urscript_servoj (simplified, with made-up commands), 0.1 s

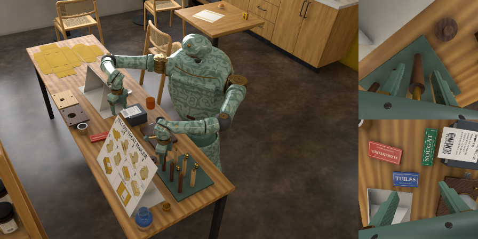R joints 108 64 -80 114 -128 127 107, 470 -310 197, 0 0 -100, -98 19 0, 74. L joints 101 11 -87 69 122 -112 15, 596 44 105, 0 1 -100, -98 -18 0, 50. Torso joints 211. Base. Camera 1548 557 1292, -69 -32 -65, -45 89 4
right: servoj([1.8908, 1.1164, -1.4021, 1.9896, -2.2318, 2.2154, 1.8635])
right: rq_move(83)
left: servoj([1.7593, 0.1865, -1.5216, 1.2048, 2.1317, -1.9477, 0.2590])
left: rq_move(140)
set_torso([0.211])
set_base([0.000, 0.000, 0.0000])

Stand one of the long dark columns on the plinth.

left: servoj([1.7597, 0.1879, -1.5214, 1.2041, 2.1333, -1.9491, 0.2576])
left: rq_move(218)
set_base([0.000, 0.000, 0.0005])
